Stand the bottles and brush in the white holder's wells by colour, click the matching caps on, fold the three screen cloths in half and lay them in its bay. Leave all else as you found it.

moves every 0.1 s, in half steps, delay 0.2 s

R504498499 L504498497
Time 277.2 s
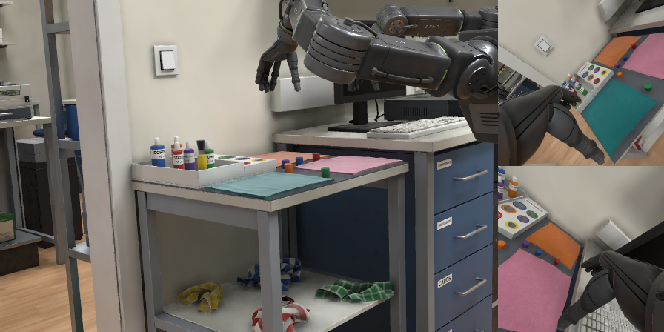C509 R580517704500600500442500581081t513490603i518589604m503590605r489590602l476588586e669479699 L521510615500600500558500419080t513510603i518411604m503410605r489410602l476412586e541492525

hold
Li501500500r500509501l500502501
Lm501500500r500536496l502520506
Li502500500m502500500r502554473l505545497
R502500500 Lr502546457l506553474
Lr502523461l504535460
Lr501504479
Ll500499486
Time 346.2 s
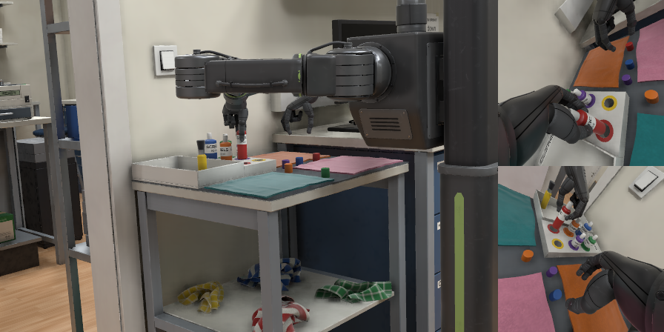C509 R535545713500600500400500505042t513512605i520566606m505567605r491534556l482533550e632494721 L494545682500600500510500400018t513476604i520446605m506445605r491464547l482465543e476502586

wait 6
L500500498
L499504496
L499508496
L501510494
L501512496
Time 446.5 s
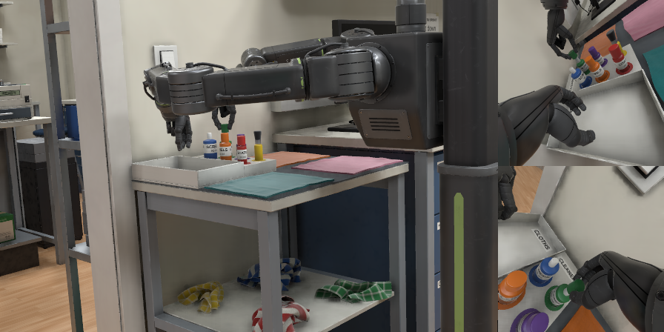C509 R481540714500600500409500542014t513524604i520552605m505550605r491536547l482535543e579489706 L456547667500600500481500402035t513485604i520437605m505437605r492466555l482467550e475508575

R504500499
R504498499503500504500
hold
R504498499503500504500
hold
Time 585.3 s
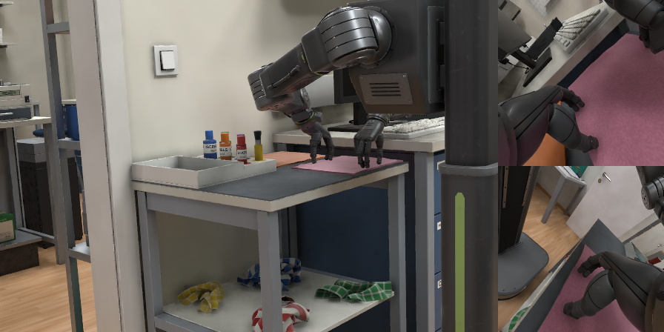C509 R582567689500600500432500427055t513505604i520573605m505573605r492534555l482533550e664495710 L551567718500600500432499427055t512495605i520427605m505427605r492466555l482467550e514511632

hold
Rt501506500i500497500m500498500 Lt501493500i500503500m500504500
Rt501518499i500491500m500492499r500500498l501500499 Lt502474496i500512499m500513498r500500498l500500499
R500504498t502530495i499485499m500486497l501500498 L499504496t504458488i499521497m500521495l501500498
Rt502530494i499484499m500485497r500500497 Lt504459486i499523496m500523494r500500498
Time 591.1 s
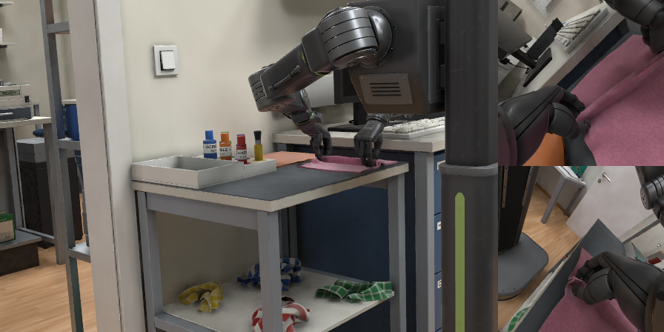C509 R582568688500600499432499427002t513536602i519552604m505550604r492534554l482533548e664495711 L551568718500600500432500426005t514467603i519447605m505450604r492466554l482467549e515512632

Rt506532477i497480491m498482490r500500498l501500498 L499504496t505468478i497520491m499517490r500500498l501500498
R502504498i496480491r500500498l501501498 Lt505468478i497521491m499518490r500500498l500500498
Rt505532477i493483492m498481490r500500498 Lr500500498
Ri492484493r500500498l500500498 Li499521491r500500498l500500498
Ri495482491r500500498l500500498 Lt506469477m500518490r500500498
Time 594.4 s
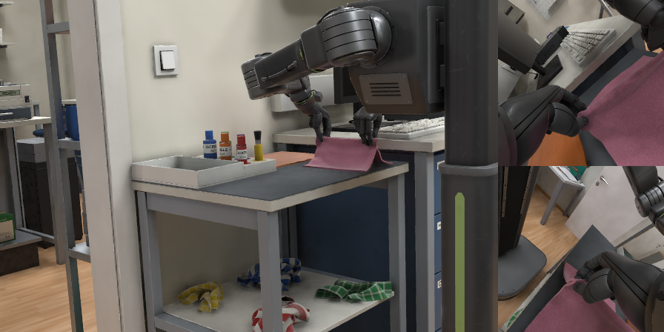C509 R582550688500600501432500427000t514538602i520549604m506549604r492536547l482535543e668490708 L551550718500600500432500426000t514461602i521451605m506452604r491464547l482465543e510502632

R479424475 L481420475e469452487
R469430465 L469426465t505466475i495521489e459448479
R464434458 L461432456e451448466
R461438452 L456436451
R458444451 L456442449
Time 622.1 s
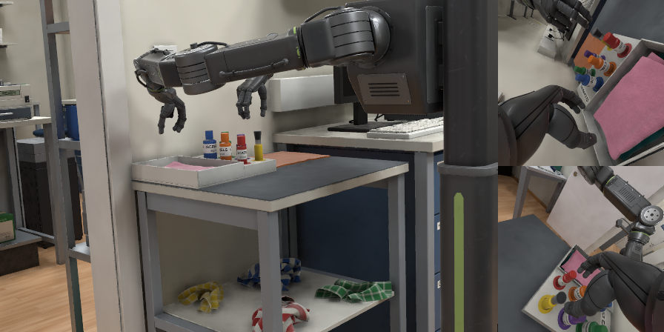C509 R506530694499600500431499428053t513507604i520572605m505572605r492534556l482533549e595493717 L446537680473594520440500420045t513489605i520432605m505432605r492466556l482467550e478498589

R563500578
R563500578t500499500i500501500
R563504578
R563512578500502500500e549494511
R561524574e549490509
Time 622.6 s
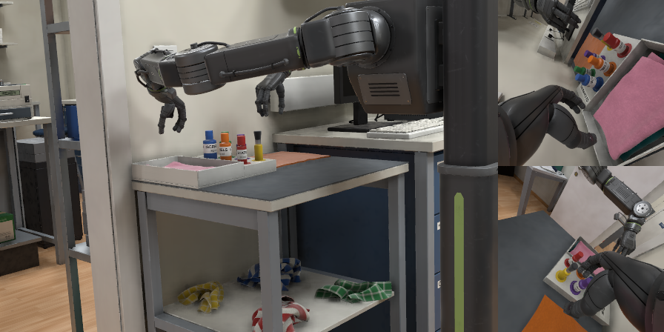C509 R519531710499600500430499428055t513506604i520573605m505573605r492534556l482533549e607494720 L446537680473594520440500420045t513489605i520432605m505432605r492466556l482467550e478498589

R558538571
R553552563502502500500
R547564556
R541574545
R536580538500502498500
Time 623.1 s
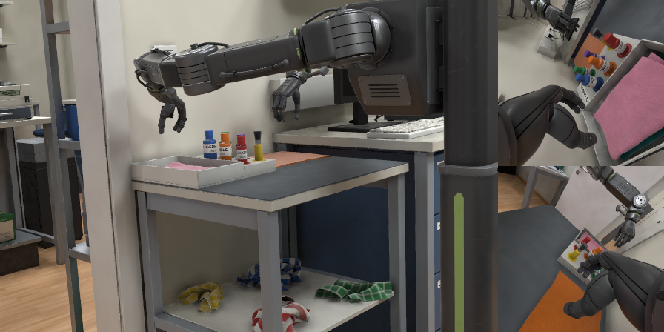C509 R530539725499600500429499429055t513506604i520573605m505573605r492534556l482533549e616495722 L446537680473594520440500420045t513489605i520432605m505432605r492466556l482467550e478498589

R525580526
R518576519500502500500
R510568510
R507560505e491522494
R504548499 L502498498
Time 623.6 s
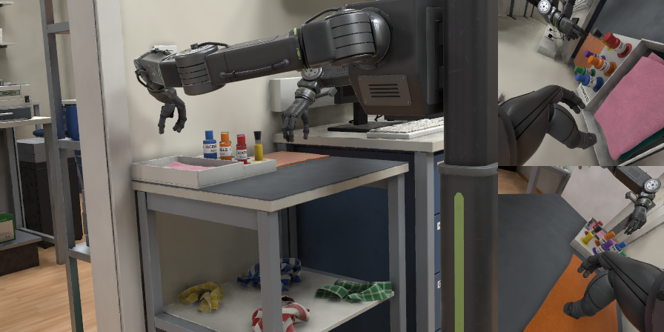C509 R535555731499600500429499430055t513506604i520573605m505573605r492534556l482533549e618502721 L446537680473594520440500420045t513489605i520432605m505432605r492466556l482467550e478498589

R504540497
R502530498
R502520498
hold
hold
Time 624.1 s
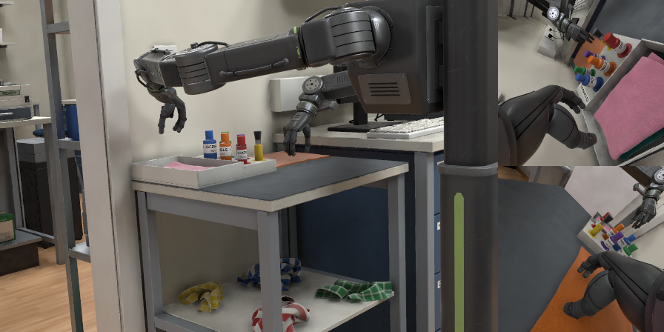C509 R535564731499600500429499430055t513506604i520573605m505573605r492534556l482533549e617505720 L446537680473594520440500420045t513489605i520432605m505432605r492466556l482467550e478498589

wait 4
R500498498
hold
hold
R499500496
R499504496
R499508494
R499510496
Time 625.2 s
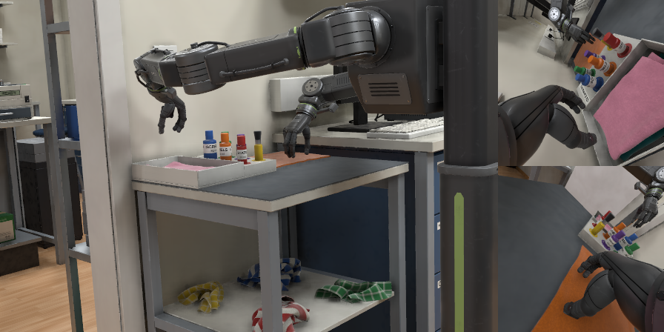C509 R535564731499600500429499430055t513506604i520573605m505573605r492534556l482533549e616506720 L446537680473594520440500420045t513489605i520432605m505432605r492466556l482467550e478498589

R501512496502500498500
R501512496
R501512496
R502512498
R502510498
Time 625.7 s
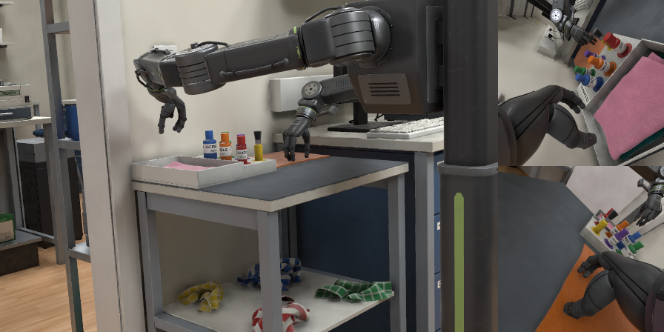C509 R535567730500600500428501430055t513506604i520573605m505573605r492534556l482533549e616507719 L446537680473594520440500420045t513489605i520432605m505432605r492466556l482467550e478498589

R502510498
R502498498m501501500
Rm501502501
hold
hold
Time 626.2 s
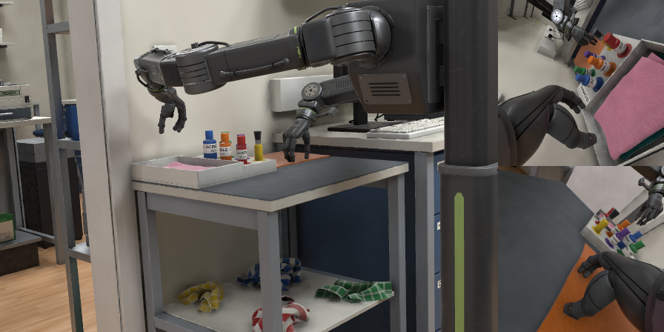C509 R535567730500600500428500430055t513505604i520573605m505573605r492534556l482533549e616507719 L446537680473594520440500420045t513489605i520432605m505432605r492466556l482467550e478498589

Ri499501501
Rm500502501
hold
R502502498t500500501
R502504498m500502500
hold
Rt500502500i500499500m500499500
Ri500499499
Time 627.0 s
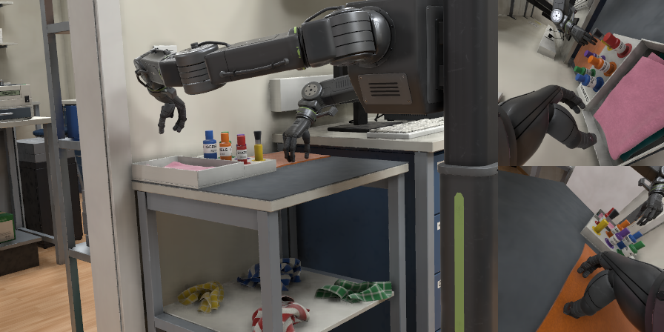C509 R535567730500600500428500430054t512506605i520573606m505573605r492534556l482533549e616507719 L446537680473594520440500420045t513489605i520432605m505432605r492466556l482467550e478498589

R500504498t500501499m500498500
Rt501505500i500499500m500496500
Rt502525496i499489499m500486497r500500498l501500499
R502504500t503542489i499480498m500478494l501500498
Rt504544483i498475495m499475492r500500497
Rt503527488i499479495m499482495l501500498
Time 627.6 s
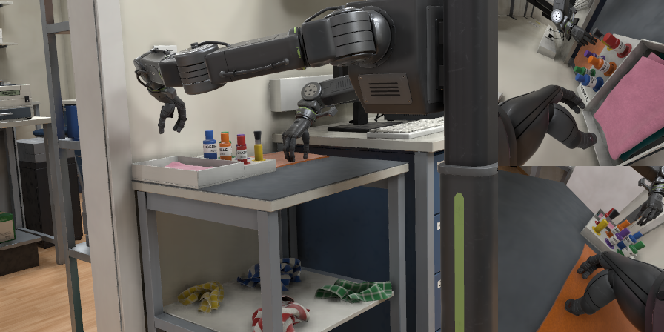C509 R535567730500600500429500430027t513524603i519566605m505561603r492534554l482533549e615507719 L446537680473594520440500420045t513489605i520432605m505432605r492466556l482467550e478498589

R504504499t501506498i499487497m500490499r500500498l500500498
Rt500498503i500494500m500494501r500500498
Rt499493504i500497500m500496501r500500498l500500498
Rt499493503i500497500m500497501r500500498
Rt498493503i500499500m500499501
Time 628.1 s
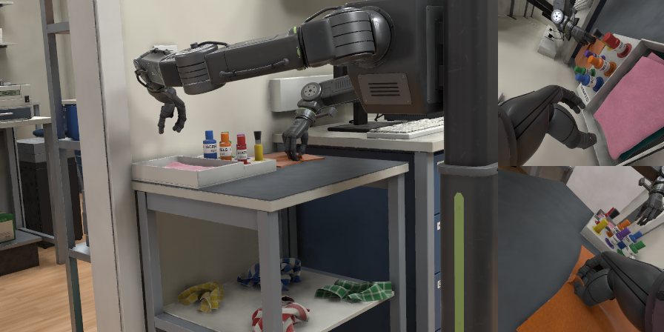C509 R534567730500600500428500430003t515537600i519554604m505551603r492533551l482533546e615507719 L446537680473594520440500420045t513489605i520432605m505432605r492466556l482467550e478497589

Rt498488503i501505501m501505501r500500501l500500501
Rt498483503i501511501m501513502r500501503l500499502
Rt499482502i501513501m500515502r500500503l500500505
Rt499483501i500513501m500514501
Rt500485501i500512501m500512501r500500502
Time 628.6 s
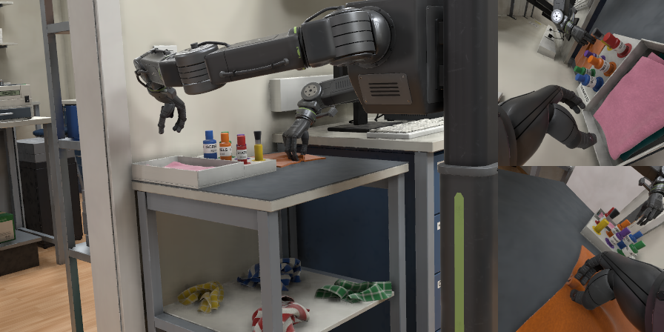C509 R535568730500600500428500430023t513523604i520558604m505559604r492534553l482533547e615507719 L446537680473594520440500420045t513489605i520432605m505432605r492466556l482467550e478498589

Rt500487500i500511501m500510501l500500501
Rt500490500i501510501
Rt500492500i501509500m500506501r500500501
Ri501509500
Rt500501501i501502501m500500501
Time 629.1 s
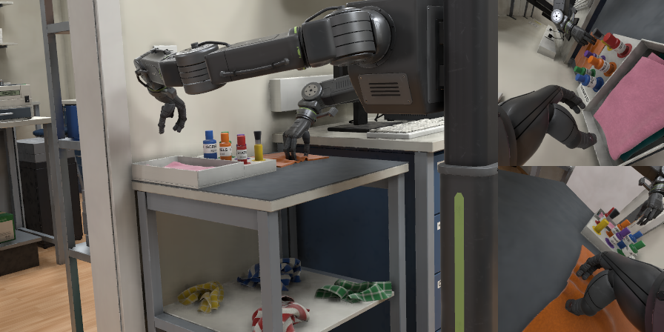C509 R535567730500600500428500430045t512509604i519565605m505568605r492534555l482533550e616507719 L447537680472594520440500420045t513489605i520432605m505432605r492466556l482467550e478498590

Rt501520497i500491499m500493499r500500499l500500499
Rt503537490i499482497m500484496r500500498l500500498
R502506498500500500500t505548480i498476493m499479492r500500497l501500498
Rt505537481i498476492m499479492l501500498
Rt502517492i498483495m499487497r500500498l501501498
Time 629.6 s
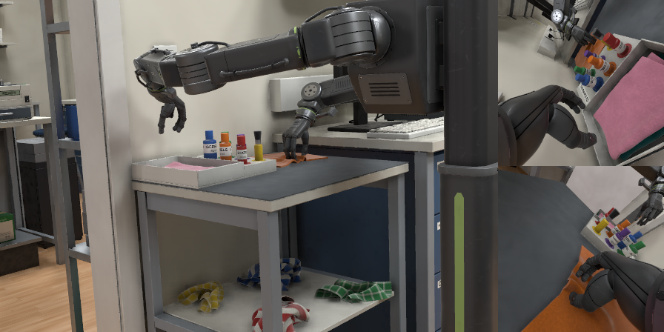C509 R534568730500600500429500430004t514538598i519555603m505555601r492533553l482533548e615507719 L446537680473594520440500420045t513489605i520432605m505432605r492466556l482467550e478498589

Rt501508498i499487498m500492500r500500498
R504504499t500502501i499490499m501496501r500500498l500500498
Rt499498502i500492499m501498500r500500498l500500498
Rt499497503i499493499m501498501r500500498
Rt499497502i499494499m500499500
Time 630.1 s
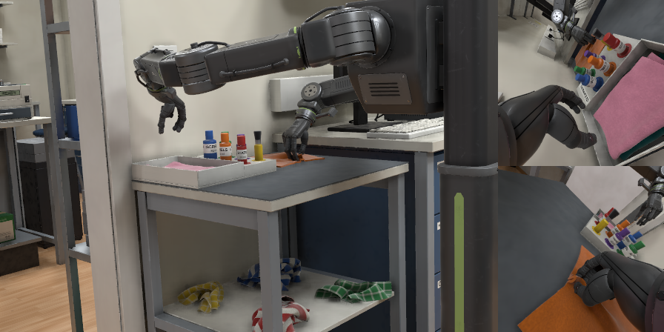C509 R534568730500600500428500430003t514536601i520553605m505552603r492533550l482534545e615507719 L446537680473594520440500420045t513489605i520432605m505432605r492466556l482467550e478497589

R506506501t499492503i500499500m500502501r499500501l500500501
Rt499487502i500504500m500506501r499500503l501498502
R506504501t499487502i500506500m500507501r500500504l500499505
Rt499488502i500506500m500507502r500500502
R504504499t499490501i500505500r500500502
Rt499491501i501505500m501505501r500500502
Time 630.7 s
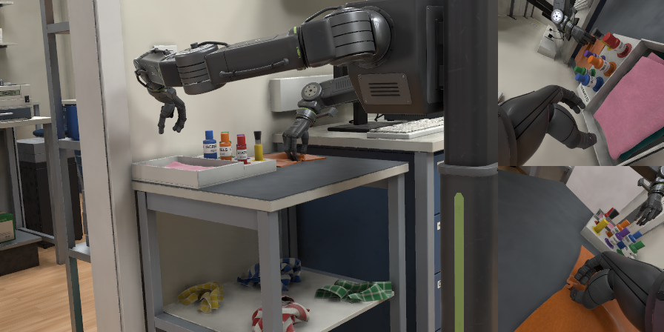C509 R535568730500600500428500430019t513525604i519556605m505556604r492533553l482532549e616507719 L446537680473594520440500420045t513489605i520432605m505432605r492466556l482467550e478498589

Rt499491501i501505501m501504501
Rt500499501i501503501m500501501r500501502
Rt501515497i499495500m500494499r500501500l500500499
Rt503531488i498487496m499486495r500500498l500500498
Rt506542477i498480492m499480490l501500498
Rt505533479i498480492m499481491r500500498l501500498
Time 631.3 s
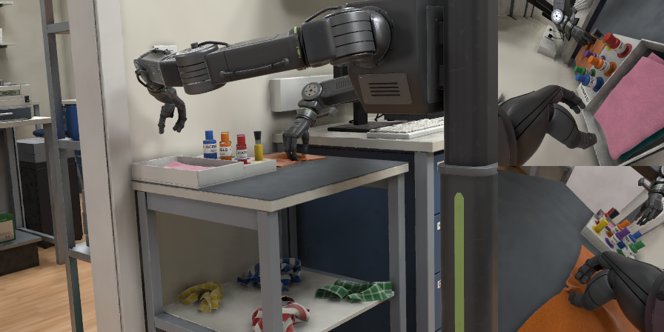C509 R535567730500600500428500430018t513525604i519556605m505556605r492534555l482533550e616507719 L446537680473594520440500420045t513489605i520432605m505432605r492466556l482467550e478498589

R502504500t504526484i498483494m499485493r500500498l501501498
R504504499t503523486i498485495m499486494r500500498
Rt503520489i498487496m500488495r500500498l500500498
Rt504525485i498483494m502486494r500500498l500500498
Rt504524486i498484494m502487494r500500498
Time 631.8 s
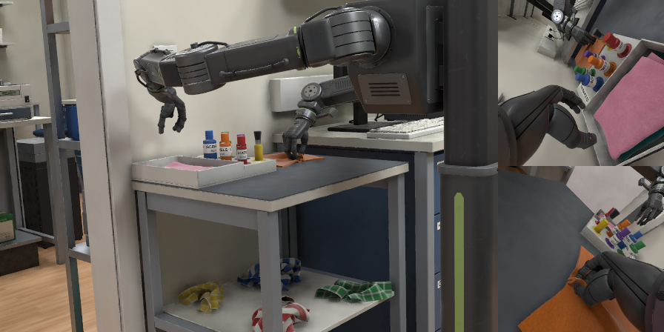C509 R535568730500600500428500430000t513537601i519552604m502549602r492533552l483533547e615507719 L446537680473594520440500420045t513489605i520432605m505432605r492466556l482467550e478498589

Rt505529481i498481492m502484492r500500498l500500498
Rt506531479i498480491m503484491r500501498l500501498
Ri498479491m501483491
Rt505531478
Rt504532478m500482490r499501499l500501499
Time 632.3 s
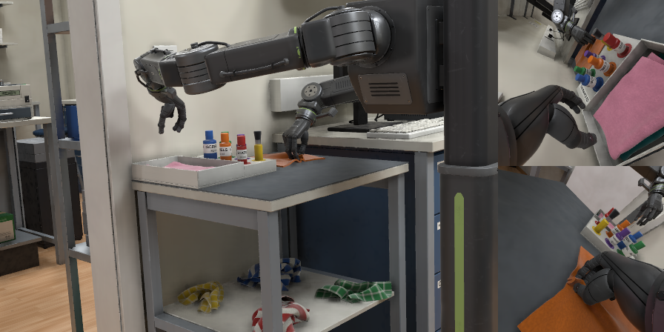C509 R534568730500600500428500430000t515538601i521551604m504548603r492534549l482534544e615507719 L446537680473594520440500420045t513489605i520432605m505432605r492466556l482467550e478498589

R502504502i497478490
hold
Rt505532477r500501499
R502506502
hold
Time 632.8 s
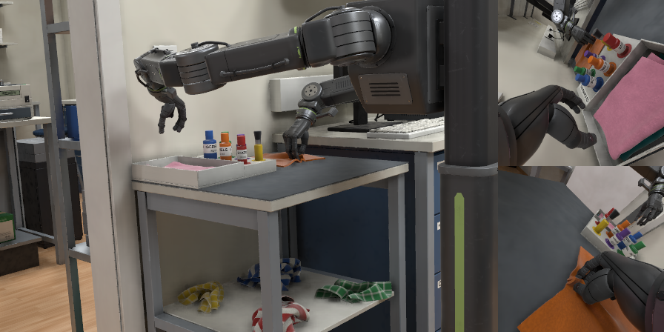C509 R535568730500600500429500430000t514538601i519551605m504547603r491535547l482535543e615507719 L446537680473594520440500420045t513489605i520432605m505432605r492466556l482467550e478498590

Rr500501500
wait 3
R504502499 L506496501
R507500495 L511492504t500501500m500499500
R514496489 L522488506498500498500
R521492480 L532482510497502496500i500499500m500498500
R533492469 L545478514497502494500t500501500m500499500
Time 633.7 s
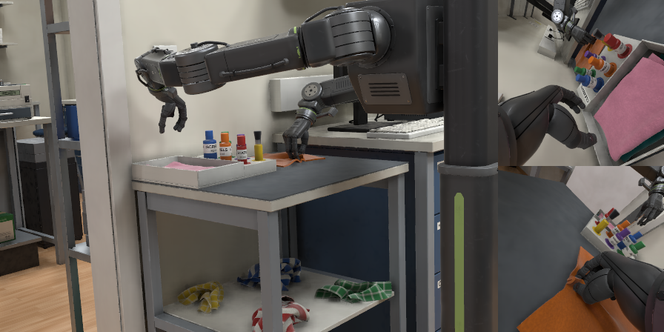C509 R535567730500600500428500430000t514538601i519551605m504547603r492536547l482535542e617507719 L447536681473594520440500420045t513490605i520432605m505432605r492466556l482467550e478497589

R543492457 L556476518495504493500t500502500i500498500m500498500
R552494450m500482489 L565476522494504491500
R554496443i497477489 L572478527492504489500i500498500
R553498445500498500500 L577482528492504491500i500499500
R550498450 L580486528494504491500t500501500i500499500m500499500
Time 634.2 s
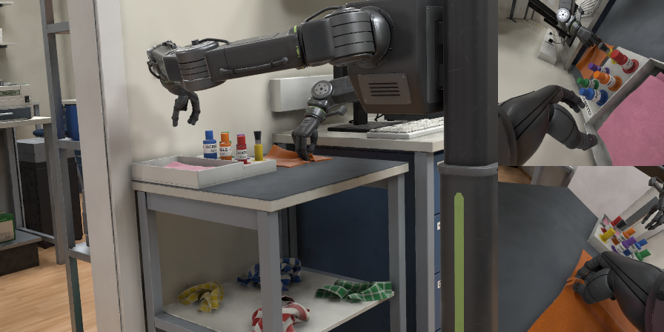C509 R544566722500600501428501430000t514538601i519551605m504547603r492536547l482535542e628506720 L459532685478596517438500421049t512492605i520430605m506430605r492466556l482467550e479495592

R543498457 L580492526495504493500e508496523
R538498462498498498500e532488498 L582498525495504493500e509494525
R532500465498498498500 L582500527495504493500
R531498468 L582500527495502493500t500501500i500499500
R531500470 L582500527497502493500
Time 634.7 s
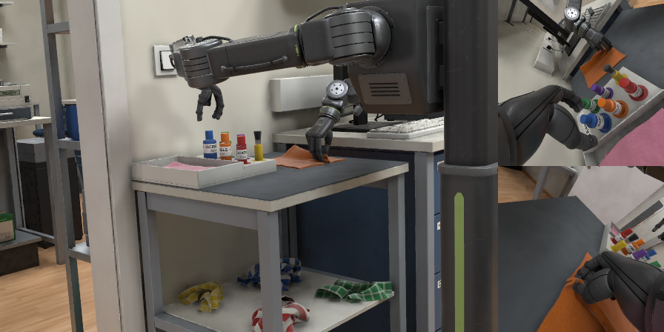C509 R552566713500600501429501429000t514538601i519551605m505547604r492536547l482535542e638504719 L475530691483598513436499423051t512492605i520429605m506429605r492466556l482467550e480494597

R531498468500498500500 L582500525497502494500m500499500
R533498467 L584502525497504494500
R531498468 L582502525495504495500t500501500
R531500468 L582502527495502493500
R531500468 L582500527495502493500i500499500m500499500e522494541
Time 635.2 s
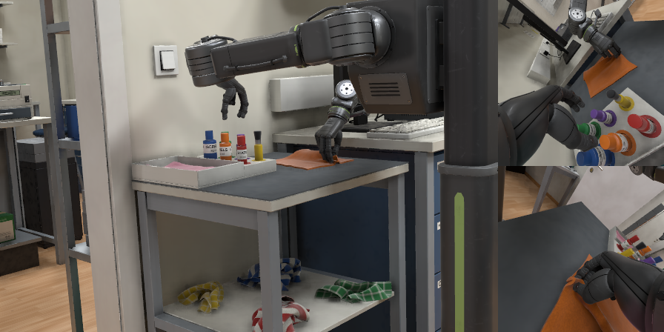C509 R559566707500600501430501429000t515538601i519551605m505547604r492536547l482535542e644502718 L492531697488599510435499424052t512493605i520428605m506428605r492466556l482467550e483495603

R531500468500498500500 L582500525495502493500
R531498468 L582500525t500501500
R531498468 L582500525497502494500
R531498468 L582502525497502494500i500499500m500499500
R531498468500498498500 L582502525495504493500
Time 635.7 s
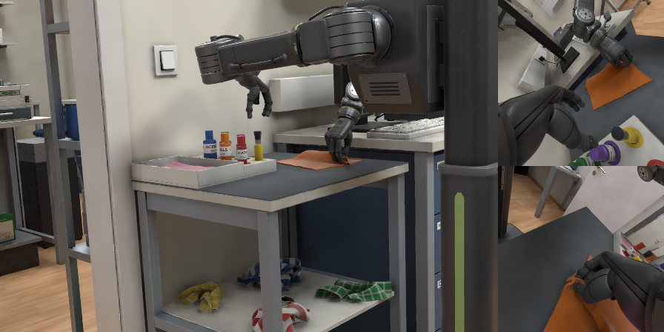C509 R565566701500600501431500428000t515538601i519551605m505547604r492536547l482535542e650501716 L509531703492599506434499425054t512494605i520427605m506427605r492466556l482467550e488494611

R531500468 L582502525495504493500
R531500468 L582504525
R531500470 L580508526497502494500e536500540
R527498471 L576520524
R525498473 L570530526497500496500
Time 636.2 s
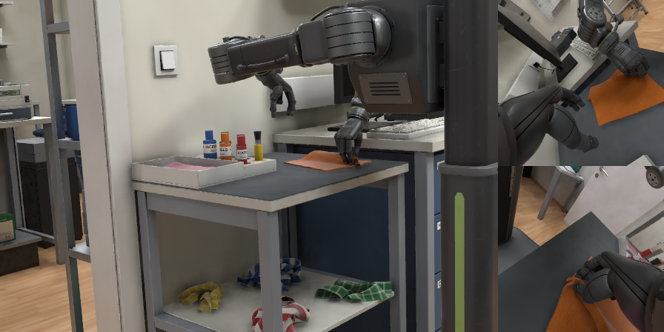C509 R571566695500600501431501427000t515538601i519551605m505547603r492536547l482535542e655499715 L526532709496600503432499426055t512494605i520427605m506427605r492466556l482467550e494494620

R522498476 L568542524497500496500
R522498478 L566548524497500496500
R520498478 L564550525
R520498478 L561552523500500498500
R517500481 L550554517500500498500
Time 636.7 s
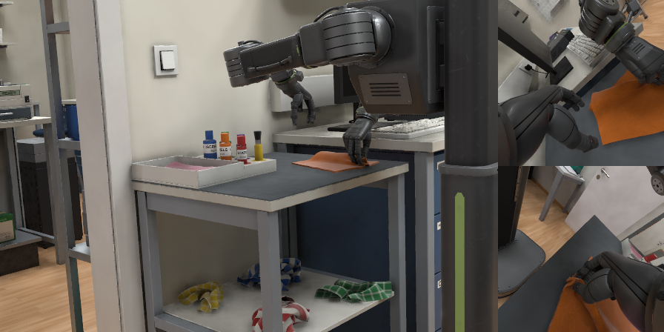C509 R576566690500600501431501427000t515538601i519551605m505547603r492536547l482535542e660498713 L540541715499600500432499427055t512494605i520427605m506427605r492466556l482467550e503498628

R513500483 L539558513
R510500488 L523560506
L514560501
R505500495 L508554499e514524501
R503500495 L506548497
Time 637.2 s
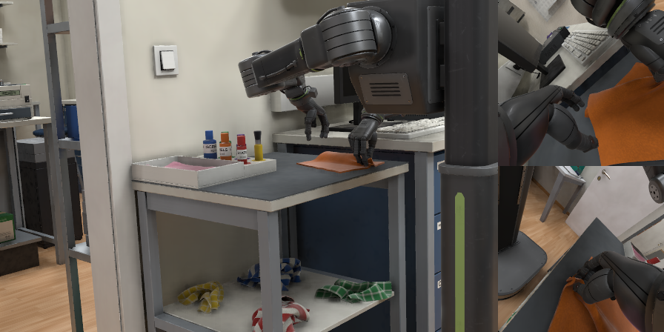C509 R579566688500600501431501427000t515538601i519551605m505547603r492536547l482535542e662497712 L548553718500600500432500427055t512494605i520427605m506427605r492466556l482467550e510505631

L501540496
R501498496 L501532496
R501498496 L501524496
L501516496
hold
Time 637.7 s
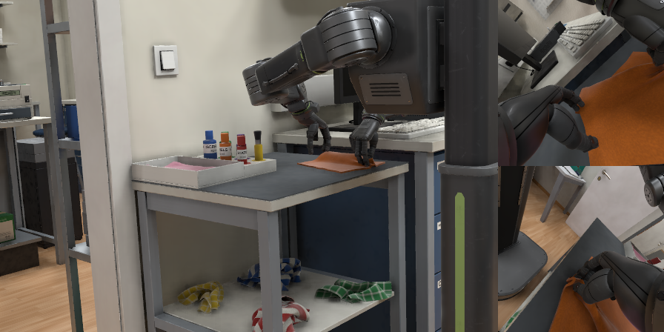C509 R579566687501600500431501427000t515538601i519551605m505547603r492536547l482535542e662497712 L549561718500600500432500427055t512494605i520427605m506427605r492466556l482467550e512508631

hold
hold
L500498498
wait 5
R499500496 L497498496
hold
hold
hold
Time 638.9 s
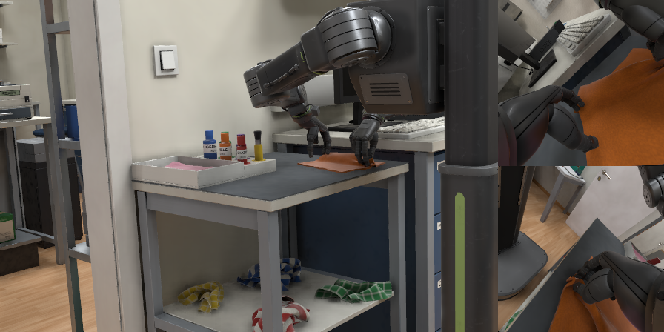C509 R579566687501600500431501427000t515538601i519551605m505547603r492536547l482535542e662497712 L549563718500600500432500427055t512494605i520427605m506427605r492466556l482467550e512509631

L500500492
L499500486500502500500t501493500i500503500m500504500r500500499
L498502476500506498500t500499500i500502500m500502500r500500499
Rt505533476 L496504468500508498500t500492500i499504500m500505500
L497506462500510498500t501478496i499512499m499512498r500500498l500500498
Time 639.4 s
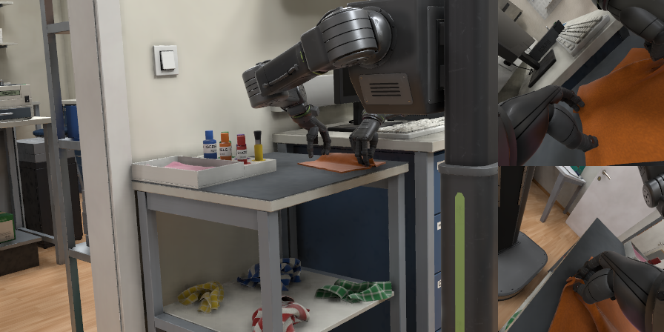C509 R579567687501600500431501427000t515538601i519551605m505547603r492536547l482535542e662497712 L548563716500600500431500427050t513491605i520428605m506429605r492466555l482467550e511509630

L497506462500510500500t500498500i500503500m500503500r500500501l500499500
L498508466500510500500t500492498i500506499m500506499r500500499l500500499
L497510472t499511501i501496500m500496501r500500501l500500501
L499512482r500500501
L500510490500502500500t500508501
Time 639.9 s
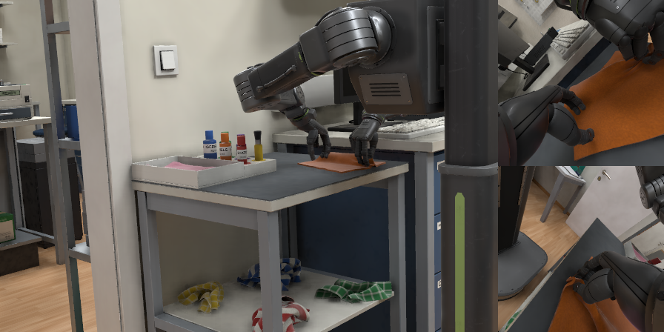C509 R579567687501600500431501427000t515538601i519551605m505547603r492536547l482535542e662497712 L548565710500600500427500432033t513481604i520436605m505436605r492466554l482467549e506511626

hold
L499502496
hold
hold
L500500498
L500504498
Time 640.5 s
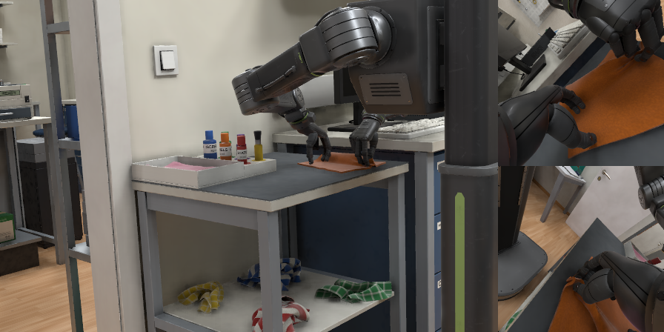C509 R579567687501600500431501427000t515538601i519551605m505547603r492536547l482535542e662497712 L548566709500600500426500433044t513489605i520432605m505433605r492466556l482467550e505512625

L502508498
L502510498
L502510498
L502510498
L499498496
hold
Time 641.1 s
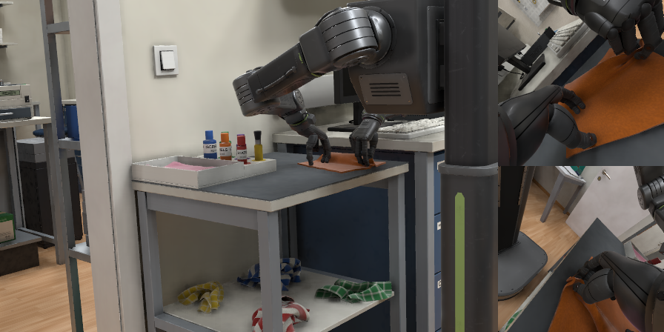C509 R579566687501600501431501427000t515538601i519551605m505547603r492536547l482535542e662497712 L548568709500600500426500433044t512490605i520433605m505433605r492466556l482467550e506513625

Li500499501m501498501
Lt500499500
Li499500500m501499500
L502500498
Lm500499500
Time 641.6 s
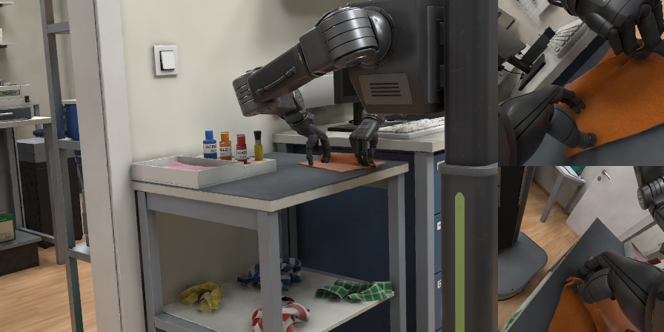C509 R579566687501600501431501427000t515538601i519551605m505547603r492536547l482535542e662497712 L547567709500600500426500433044t513489605i520432605m506432605r492466556l482467550e506513625

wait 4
L499500496
L499502494500498500500
L497502493500496500500i501500500
L494500489500492500500t501500499
L491500485500490500500
L490500481500488500500
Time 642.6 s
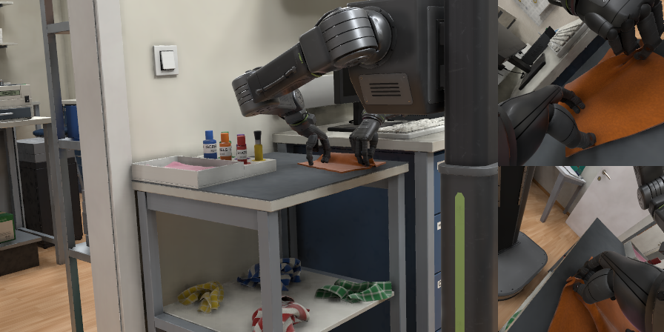C509 R579567687501600500431501427000t515538601i519551605m505547603r492536547l482535542e662497712 L547567708500600500427500431044t512488604i520432605m505431605r492466556l482467550e505513624

L488502480500486500500t501502500m500502500
L487502476500484500500m500503500
L487500474500480500500t501502501
L487500472500480500500m500504500
L486502470498478500500i499502500m500504499
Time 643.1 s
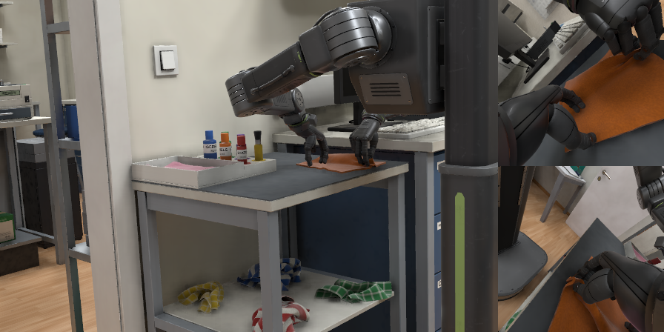C509 R579567687500600500431501427000t515538601i519551605m505547603r492536547l482535542e662497712 L545567705500600501435501424046t513489604i520431605m505430606r492466556l482467550e501513620

L486502468498478500500m500504499
L485502466498476500500t500502500m500504499
L487500466500476500500i500503501
L487502466500474500500
L489502465500476500500i500503500
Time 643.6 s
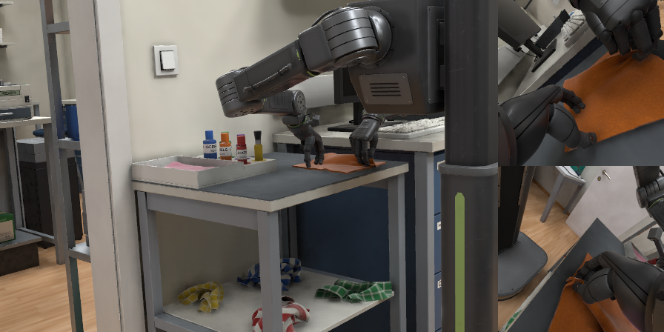C509 R579567687500600500431501427000t515538601i519551605m505547603r492536547l482535542e662497712 L543567699500600500448500415044t513489604i520431605m506433605r492466556l482467550e495513614

L491502465500476500500m499501500
L491502465500476500500
L493502465498478500500t499502501i499504500
L494502467498478500500m500500501
L496502470498480500500
